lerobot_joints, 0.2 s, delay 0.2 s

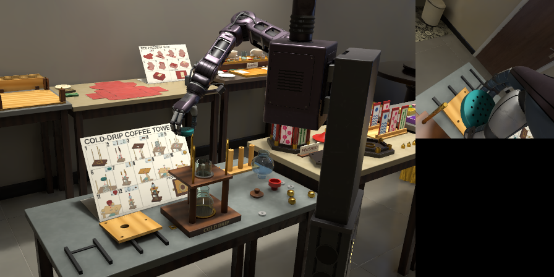R joints 110 34 -128 126 65 -25 35, 391 0 348, 0 1 -100, 34 94 0, 51, tips 13 9 105, 20 72 106, 5 73 105, -9 35 47, -18 35 43. Torso joints 793. Base. Camera -223 1162 777, 39 -86 -33, -90 -43 3
{"j1.pos": 110.1, "j2.pos": 33.9, "j3.pos": -128.0, "j4.pos": 125.9, "j5.pos": 65.0, "j6.pos": -25.1, "j7.pos": 35.3, "grip.pos": 64, "thumb_x.pos": 12.9, "thumb_y.pos": 8.9, "thumb_z.pos": 104.6, "index_x.pos": 20.4, "index_y.pos": 72.4, "index_z.pos": 105.6, "middle_x.pos": 5.5, "middle_y.pos": 73.0, "middle_z.pos": 105.5, "ring_x.pos": -8.6, "ring_y.pos": 35.3, "ring_z.pos": 47.2, "little_x.pos": -18.2, "little_y.pos": 35.1, "little_z.pos": 42.5, "t1.pos": 793.0, "forward.pos": 0.0, "left.pos": 0.0, "turn_left.pos": 0.0}

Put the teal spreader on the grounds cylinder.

{"j1.pos": 110.0, "j2.pos": 33.5, "j3.pos": -127.8, "j4.pos": 125.6, "j5.pos": 65.1, "j6.pos": -25.2, "j7.pos": 35.5, "grip.pos": 45, "thumb_x.pos": 13.7, "thumb_y.pos": 24.1, "thumb_z.pos": 103.4, "index_x.pos": 19.8, "index_y.pos": 64.8, "index_z.pos": 105.5, "middle_x.pos": 5.3, "middle_y.pos": 64.4, "middle_z.pos": 104.4, "ring_x.pos": -8.7, "ring_y.pos": 35.5, "ring_z.pos": 47.1, "little_x.pos": -17.9, "little_y.pos": 35.1, "little_z.pos": 42.4, "t1.pos": 793.0, "forward.pos": -33.2, "left.pos": -58.8, "turn_left.pos": -0.1}
